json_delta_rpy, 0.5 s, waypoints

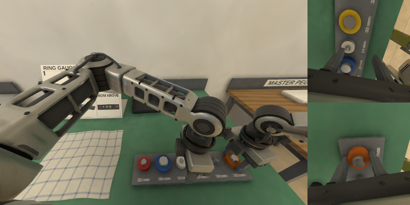R 384 -198 35, 0 0 -100, -87 -50 0, 47. L 292 -27 84, 0 0 -100, -97 -26 0, 65. Base. Camera 123 27 430, 77 24 -59, 30 -95 0

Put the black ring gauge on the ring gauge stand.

{"right": {"position": {"x": 0.0, "y": -0.1, "z": 8.8}, "rotation": {"roll": 0.0, "pitch": 0.1, "yaw": 0.0}, "grip": 0.55}, "left": {"position": {"x": 0.2, "y": 9.4, "z": -0.1}, "rotation": {"roll": -0.2, "pitch": 0.3, "yaw": -0.5}}, "base": {"forward": 0.0, "left": 0.1, "turn_left": 0.0}}
